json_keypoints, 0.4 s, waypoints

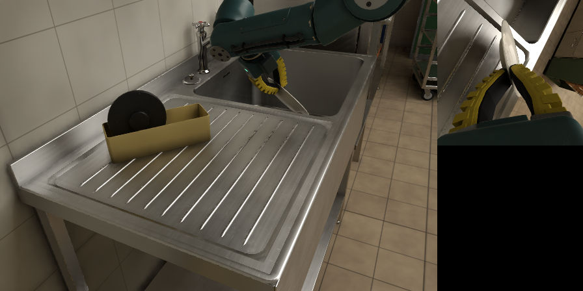R -198 -145 136, -53 25 -81, -63 53 57, 1. Base. Camera 617 122 497, -75 -40 -53, -45 89 -4
{"arm": {"points": [-135.0, -174.2, 233.6, -191.7, -150.2, 130.0, -205.1, -139.0, 142.1]}, "base": [0.0, 0.0, 0.000]}

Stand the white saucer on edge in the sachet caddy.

{"arm": {"points": [-114.5, -186.3, 321.2, -166.5, -183.8, 212.6, -176.2, -167.6, 219.5]}, "base": [0.2, 0.0, 0.000]}
